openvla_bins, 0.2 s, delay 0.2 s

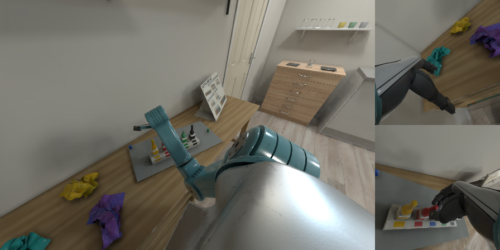R -122 62 649, 0 79 62, 0 -62 79, 15, tips 15 31 124, 24 63 125, 7 60 125. L -352 415 209, 5 81 59, 86 26 -43, 96, tips 15 12 123, 21 -106 124, 4 -106 125. Base. Head -60 38. Camera 1370, 0 -79 -61

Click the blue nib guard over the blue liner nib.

127 117 120 128 128 128 53 128 128 128 128 128 128 128 128 128 128 128 128 128 128 128 255 128 128 128 128 128 128 128 128 128 128 128 128 128 128
